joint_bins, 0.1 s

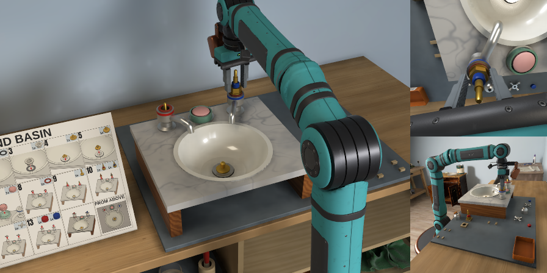R joints -3 4 84 0 93 -10, 692 32 214, 0 0 -100, -22 97 0, 41. Camera -496 402 924, 79 -18 -58, -25 -97 -3

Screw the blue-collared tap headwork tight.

128 128 128 129 128 89 94
